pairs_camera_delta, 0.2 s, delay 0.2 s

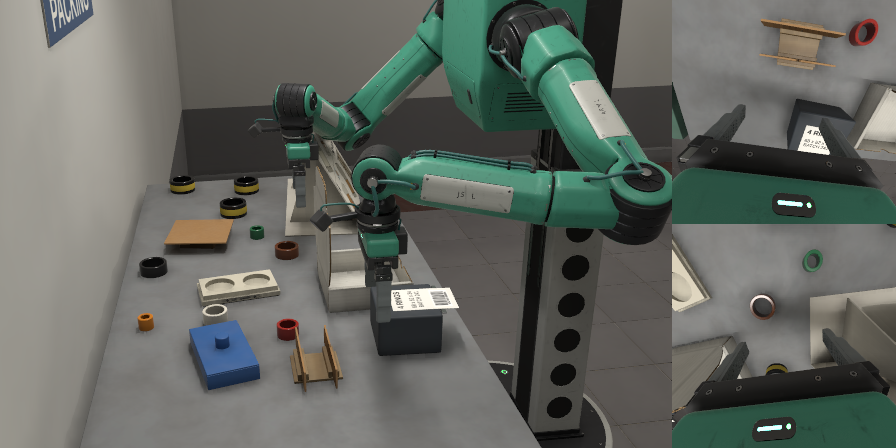R -82 -70 1656, 2 92 38, -11 -38 92, 110. L 66 116 1191, 2 93 38, -11 -38 92, 110. Base. Camera 1494, -2 -93 -38

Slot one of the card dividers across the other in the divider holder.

R: position x=+1 y=+3 z=-10 rotation rx=+0.2 ry=-0.3 rz=+0.6 grip=-30 | L: position x=-10 y=+2 z=+2 rotation rx=+0.2 ry=+6.0 rz=+2.4 grip=-31
